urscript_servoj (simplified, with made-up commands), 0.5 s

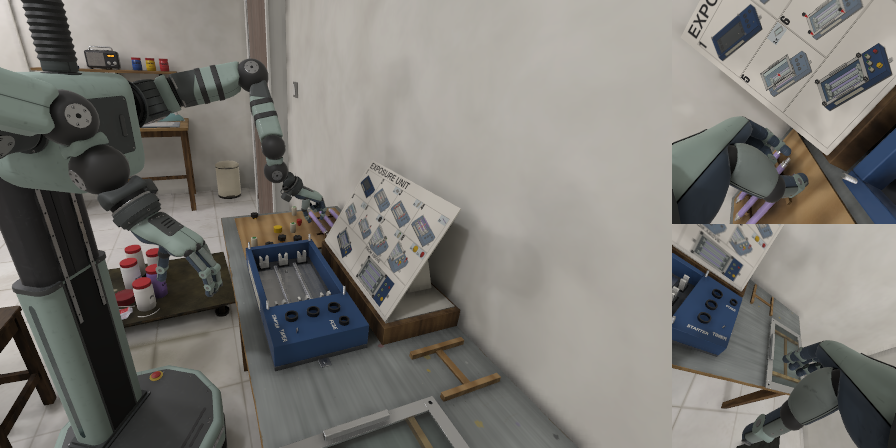R joints 138 56 37 134 51 24 -23, 443 -250 1058, 0 0 -100, 100 1 0, 81, tips 13 -8 104, 18 87 105, 3 87 105, -11 87 102. L joints 113 32 24 108 42 40 9, 520 325 929, 11 8 -99, -85 -51 -14, 16, tips 12 -20 104, 13 -60 105, 5 -36 62, -8 -34 56. Torso joints 837. Base. Camera 741 -670 1376, -14 90 -42, 98 17 4
right: servoj([2.4165, 0.9733, 0.6476, 2.3463, 0.8969, 0.4131, -0.4006])
right: rq_move(0)
right: set_thumb([0.013, -0.008, 0.104])
right: set_index([0.018, 0.087, 0.105])
right: set_middle([0.003, 0.087, 0.105])
right: set_ring([-0.011, 0.087, 0.102])
left: servoj([1.9647, 0.5632, 0.4256, 1.8802, 0.7307, 0.6977, 0.1590])
left: rq_move(206)
left: set_thumb([0.012, -0.020, 0.104])
left: set_index([0.013, -0.060, 0.105])
left: set_middle([0.005, -0.036, 0.062])
left: set_ring([-0.008, -0.034, 0.056])
set_torso([0.837])
set_base([0.000, 0.000, 0.0000])

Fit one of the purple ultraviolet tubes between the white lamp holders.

right: servoj([2.4152, 0.9714, 0.6481, 2.3449, 0.8966, 0.4130, -0.4002])
right: set_middle([0.003, 0.088, 0.105])
left: servoj([2.0078, 0.7955, 0.0807, 1.8090, 0.1672, 0.7609, -0.2937])
left: rq_move(205)
set_base([0.000, 0.000, -0.0004])
